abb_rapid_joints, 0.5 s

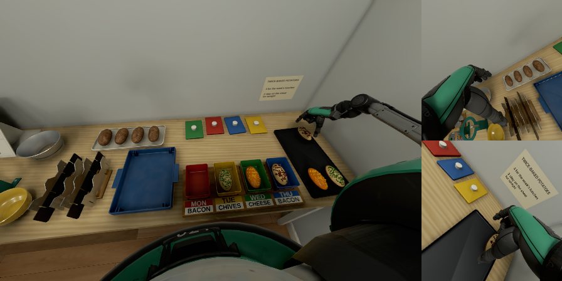R joints 5 73 -11 73 96 -48 -37, 452 -565 129, -1 -1 -100, 97 23 -1, 64, tips 15 -7 124, 15 100 125, 7 43 74, -10 40 66, -21 39 60. L joints 64 73 -23 103 76 -98 20, 445 400 484, -1 0 -100, -100 0 1, 96, tips 15 12 123, 21 -106 124, 4 -106 125, -13 -107 122, -28 -104 102. Torso joints 405. Base. Head -12 50. Camera 80 -16 609, 62 -13 -77, -21 -98 0
T_ROB_R: MoveAbsJ [5.2,73.0,-11.0,72.8,96.2,-47.7,-36.6], vmax, fine, tool0;
T_ROB_R: g_MoveTo 63.6;
T_ROB_R: Set_thumb [15.2,-6.9,124.4];
T_ROB_R: Set_index [14.6,100.2,125.2];
T_ROB_R: Set_middle [6.5,43.2,73.7];
T_ROB_R: Set_ring [-9.8,39.8,66.2];
T_ROB_R: Set_little [-21.0,38.7,59.9];
T_ROB_L: MoveAbsJ [63.7,72.8,-22.7,103.3,76.2,-98.3,19.6], vmax, fine, tool0;
T_ROB_L: g_MoveTo 96.0;
T_ROB_L: Set_thumb [15.1,12.0,123.1];
T_ROB_L: Set_index [21.1,-105.7,124.2];
T_ROB_L: Set_middle [4.0,-106.2,125.3];
T_ROB_L: Set_ring [-12.5,-106.9,121.6];
T_ROB_L: Set_little [-28.1,-104.4,102.2];
Set_torso [404.6];
Set_base [0.0,0.0,0.0];
Set_head [-12.0,50.1];

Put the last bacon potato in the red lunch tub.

T_ROB_R: MoveAbsJ [7.4,70.6,-14.0,70.4,89.7,-43.1,-27.5], vmax, fine, tool0;
T_ROB_R: g_MoveTo 63.3;
T_ROB_R: Set_thumb [15.3,-7.4,124.3];
T_ROB_R: Set_index [14.7,99.5,125.2];
T_ROB_R: Set_middle [6.6,43.2,73.8];
T_ROB_R: Set_ring [-9.8,39.8,66.1];
T_ROB_R: Set_little [-20.8,38.6,60.0];
T_ROB_L: MoveAbsJ [63.6,72.9,-22.7,103.3,76.3,-98.3,19.6], vmax, fine, tool0;
Set_base [0.0,-0.1,0.0];
